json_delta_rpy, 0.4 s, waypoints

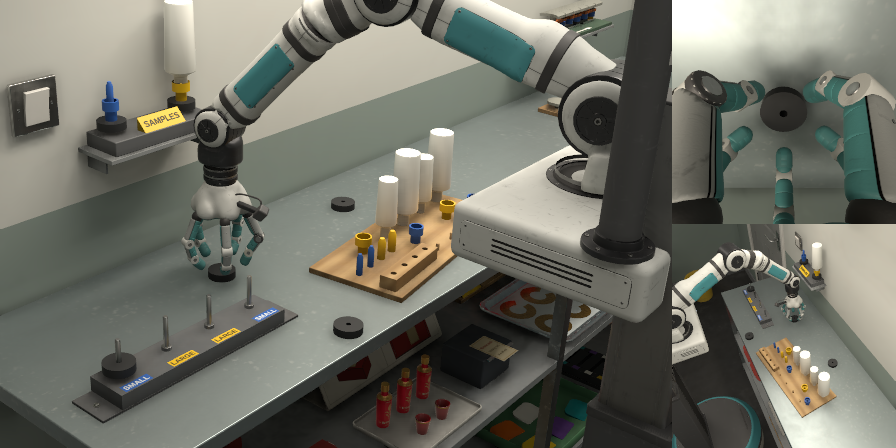R 681 148 40, 0 0 -100, 81 59 0, 65, tips 0 -41 146, 39 -13 146, 24 33 147, -23 33 146, -39 -13 147. Base. Camera -490 1265 865, 57 -70 -42, -76 -64 4

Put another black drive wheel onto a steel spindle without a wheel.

{"arm": {"position": {"x": 0.6, "y": -0.5, "z": -20.4}, "grip": 0.37, "thumb": {"thumb_x": 0.0, "thumb_y": 4.0, "thumb_z": 0.0}, "index": {"index_x": -4.0, "index_y": 1.0, "index_z": 0.0}, "middle": {"middle_x": -4.0, "middle_y": -4.0, "middle_z": 0.0}, "ring": {"ring_x": 2.0, "ring_y": -4.0, "ring_z": 0.0}, "little": {"little_x": 4.8, "little_y": 1.8, "little_z": 0.0}}}
